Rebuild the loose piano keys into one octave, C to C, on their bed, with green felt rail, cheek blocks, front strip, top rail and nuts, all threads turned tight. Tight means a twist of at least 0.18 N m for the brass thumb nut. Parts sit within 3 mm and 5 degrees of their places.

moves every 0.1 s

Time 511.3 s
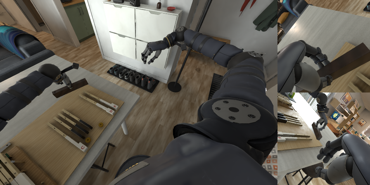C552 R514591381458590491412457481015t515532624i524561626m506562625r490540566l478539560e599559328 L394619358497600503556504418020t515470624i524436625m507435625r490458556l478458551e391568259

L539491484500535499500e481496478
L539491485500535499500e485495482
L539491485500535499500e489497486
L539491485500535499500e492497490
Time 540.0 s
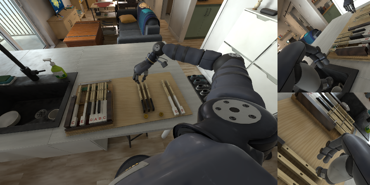C552 R507620368496600499406496465014t515532624i524561626m506561625r490540566l479539559e590564334 L356591277525590535447544427027t515474624i524432625m506432625r490460566l479461560e372562180

R545507505500497500500
R533510504
R519511503500499499500
R508509502
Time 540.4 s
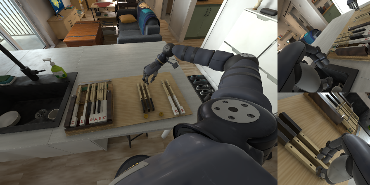C552 R519623370497600499407496463014t515532624i524561626m506561625r490540566l479539559e597561329 L356591277525590535447544427027t515474624i524432625m506432625r490460566l479461560e372562180

R502505501
R500502500
hold
hold
B500500499
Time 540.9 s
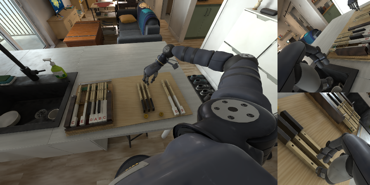C552 R520624370497600499407497462014t515532624i524561626m506561625r490540566l479539559e597561329 L356591277525590535447544427027t515474624i524432625m506432625r490460566l479461560e372562180

B500500489
B500500472
R502500500 L501500502 B500500454
B500500444
